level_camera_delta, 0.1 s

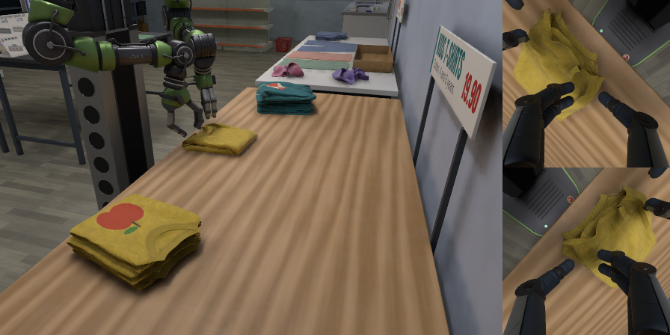R -195 430 1132, 31 94 18, 77 -35 54, 34, tips 0 -26 145, 12 25 147, -12 25 147. L -148 430 1277, 15 94 -32, -32 35 88, 35, tips 0 26 145, 12 -25 146, -12 -25 146. Base. Camera 504, 0 45 89, 100 0 0

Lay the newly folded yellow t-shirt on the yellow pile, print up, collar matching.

R499501499500500501508t500494500i500506500m500506500 L499501499500500501509t500506500i500493500m500494500 B500500500
